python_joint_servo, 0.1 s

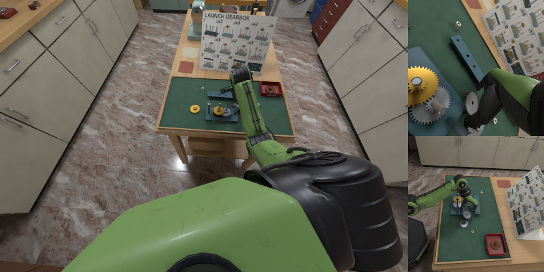R joints 26 18 88 -96 -1, 539 -340 46, -34 -23 -91, 93 -21 -30, 46, tips 15 5 124, 15 89 126, 6 44 74, -10 40 67. Torso joints 685. Base. Camera 110 -18 639, 43 -13 -89, -29 -96 0
arm.servo_j([0.448, 0.317, 1.541, -1.676, -0.013])
arm.gripper.move(0.046)
arm.move_thumb(0.015, 0.005, 0.124)
arm.move_index(0.015, 0.089, 0.126)
arm.move_middle(0.006, 0.044, 0.074)
arm.move_ring(-0.010, 0.040, 0.067)
torso.move(0.685)
base.move(0.000, 0.000, 0.000)

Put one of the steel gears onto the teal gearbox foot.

arm.servo_j([0.444, 0.317, 1.540, -1.672, -0.012])
arm.gripper.move(0.047)
